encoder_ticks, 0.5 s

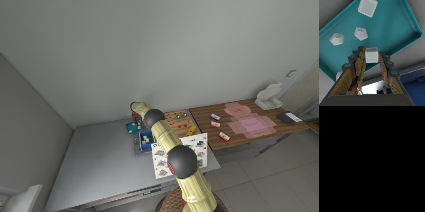R joints -24 59 18 49 0 54 35, 747 320 904, 0 0 -100, -20 -98 0, 27. Torso joints 338. Base. Camera 64 188 1833, 71 -8 -70, -10 -99 0
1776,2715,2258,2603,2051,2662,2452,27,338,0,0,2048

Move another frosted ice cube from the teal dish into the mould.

1776,2709,2256,2605,2051,2668,2451,22,338,0,0,2048
